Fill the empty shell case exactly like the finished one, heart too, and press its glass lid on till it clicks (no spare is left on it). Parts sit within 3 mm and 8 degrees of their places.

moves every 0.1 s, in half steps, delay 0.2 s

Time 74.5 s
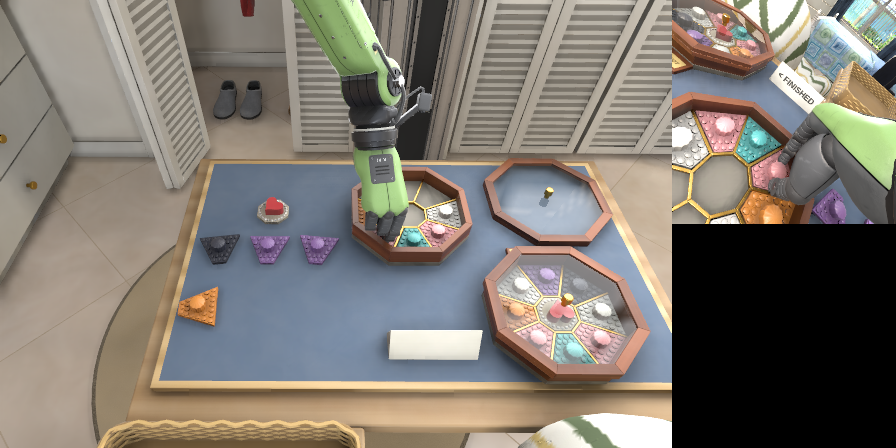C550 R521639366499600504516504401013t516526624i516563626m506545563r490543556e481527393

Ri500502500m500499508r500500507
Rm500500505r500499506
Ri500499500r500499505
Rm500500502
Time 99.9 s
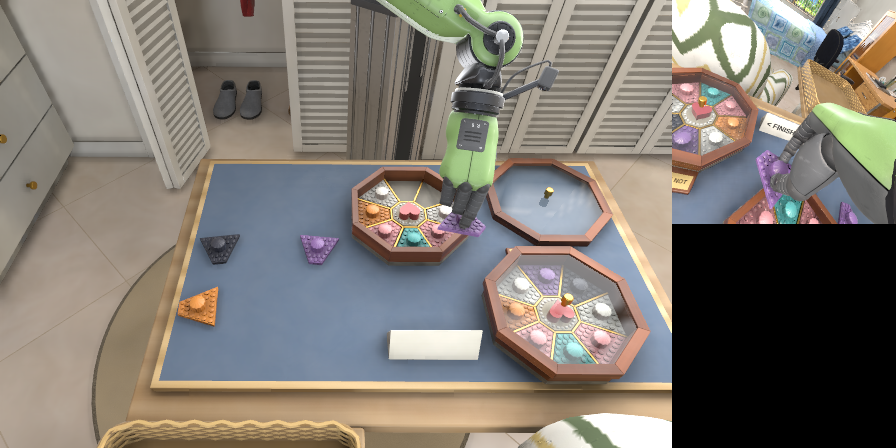C550 R549619357503600496472497404006t515533624i515563625m507545563r490543556e494537411

R469508551506520501500
R459508574506534501500
R461506585506546501500
R464508593504554502500
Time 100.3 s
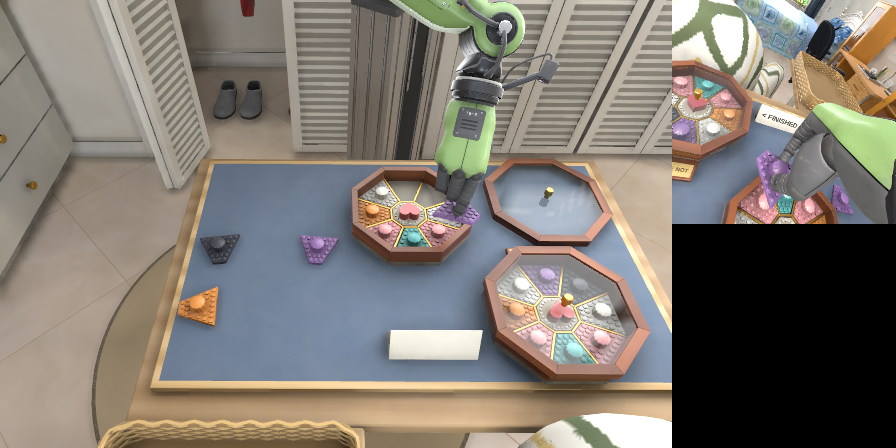C550 R544619366503600499460500408006t515533624i515563625m507545563r490543556e492537415

R464512590503558503500
R464526583504558502500
R466544576503558500500
R477562554502552499500
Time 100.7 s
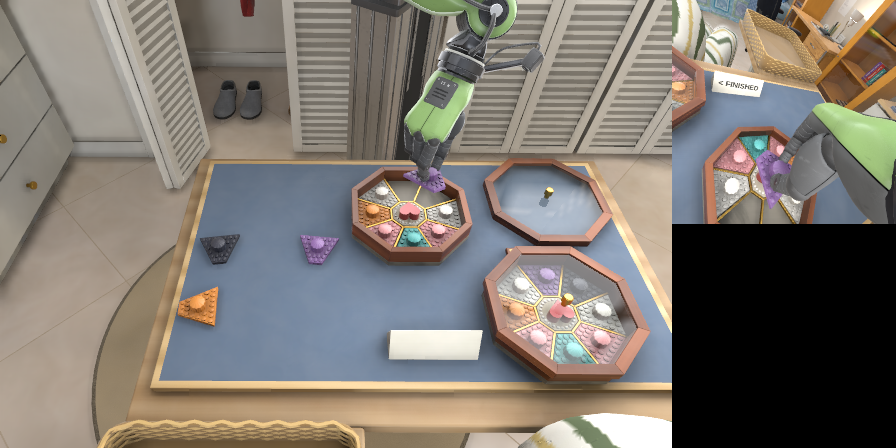C550 R536621383502600500427501432006t515533624i515563625m507545563r490543556e491542426

R491570533502544499500
R499566518502532499500
R503556513502520499500
R501534507
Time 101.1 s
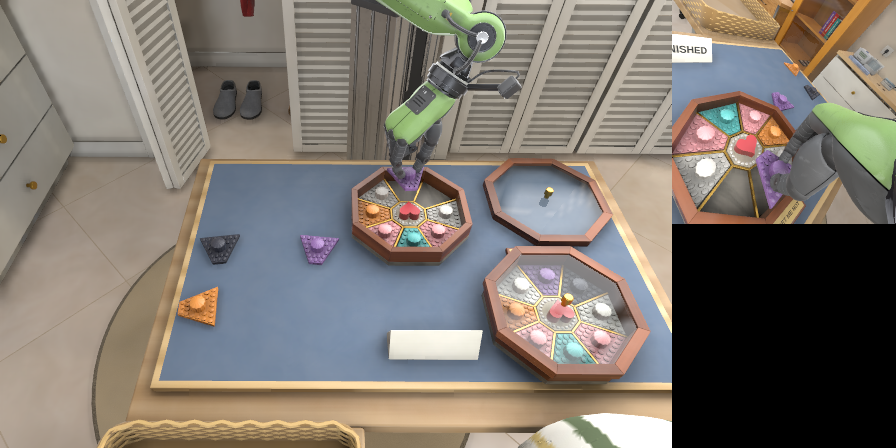C550 R532633391503600500409503458006t515533624i515563625m507545563r490543556e498552435

R499516506
R500506503500500500500
hold
hold
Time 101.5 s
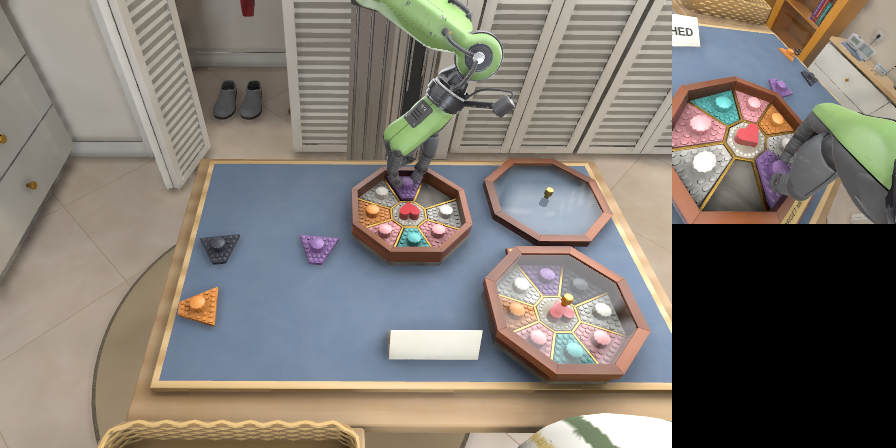C550 R532637392503600501408503462006t515533624i515563625m507545563r490543556e500554436

R503506503
R504508505501500502500
R502510506
R503512503
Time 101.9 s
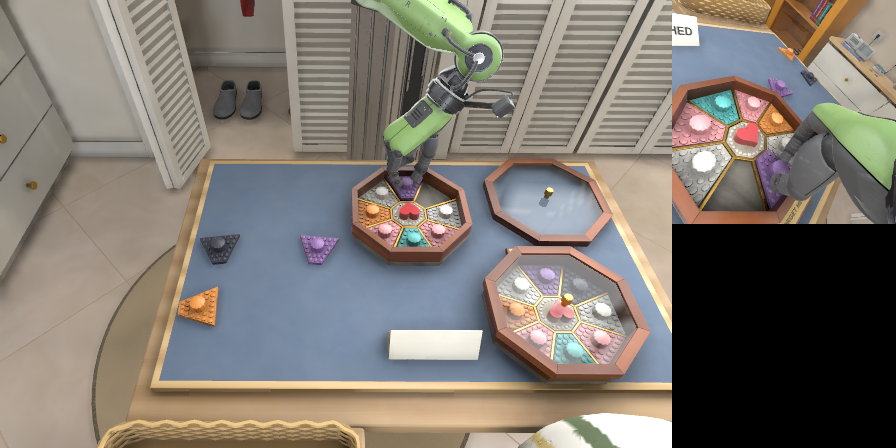C550 R532637392503600502407503462006t515533624i515563625m507545563r490543556e500554436

R501514502502500499500
R503514503
hold
hold
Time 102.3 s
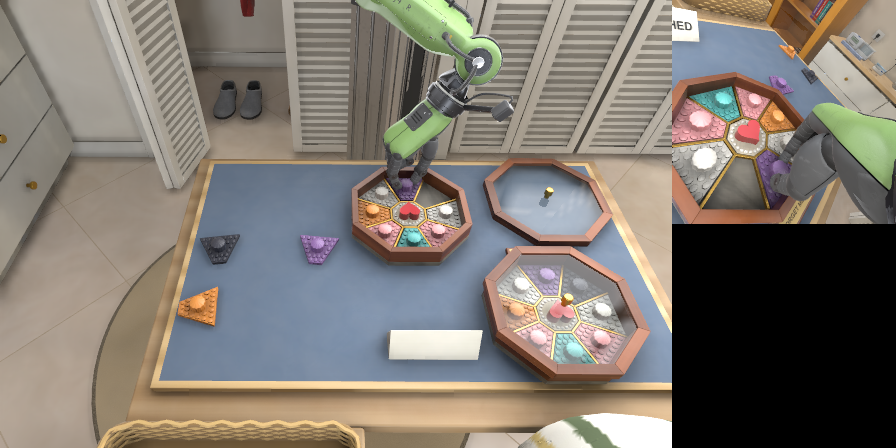C550 R532639392503600502407504462006t515533624i515563625m507545563r490543556e501555437

R501506502
hold
Rt501508498i501492498
R501504502t500503499i500497499
Rt500499500i500501500
Rt500498500i500502500
R500500503500498500500t500497500i500503500
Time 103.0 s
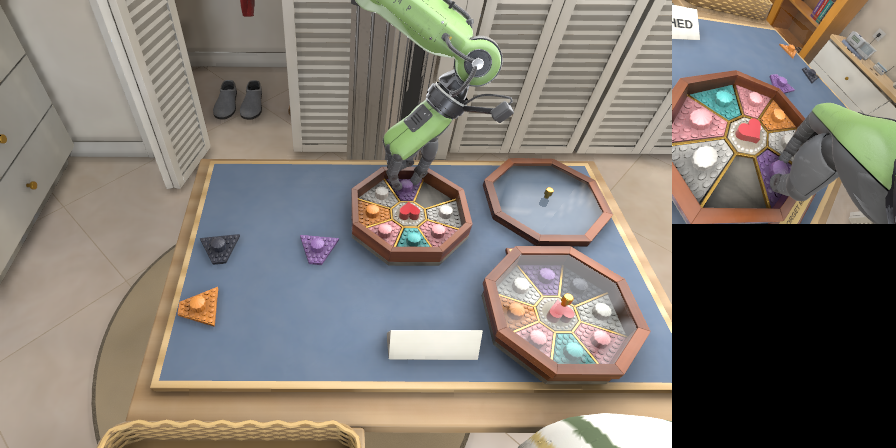C550 R532639392503600502407504462008t515532624i515564625m507545563r490543556e501555437

R496478501497490500500t500496500i500504500
R483458495496482501500t500493500i500506500m500499505r500498504
R448464483493476503500t500494500i500504500m500498507r500499505
R414484469492474506500m499498508r500499505
